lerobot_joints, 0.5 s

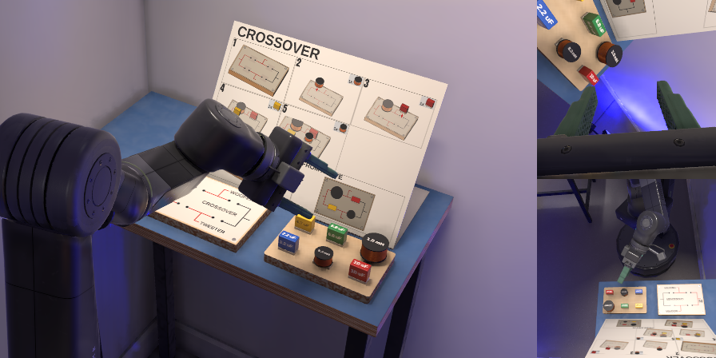R joints -51 22 94 -57 44 -19, 531 324 182, 76 1 -65, 63 27 73, 62. Torso joints 334. Base. Camera 88 -515 935, 31 73 -61, 93 -36 5
{"j1.pos": -51.3, "j2.pos": 21.7, "j3.pos": 94.3, "j4.pos": -57.3, "j5.pos": 43.9, "j6.pos": -18.6, "grip.pos": 57, "t1.pos": 333.9, "forward.pos": 0.0, "left.pos": 0.0, "turn_left.pos": 0.0}

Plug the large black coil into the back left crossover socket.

{"j1.pos": -44.8, "j2.pos": 26.7, "j3.pos": 84.9, "j4.pos": -33.3, "j5.pos": 43.4, "j6.pos": -13.5, "grip.pos": 57, "t1.pos": 333.9, "forward.pos": -0.2, "left.pos": 0.0, "turn_left.pos": 0.0}
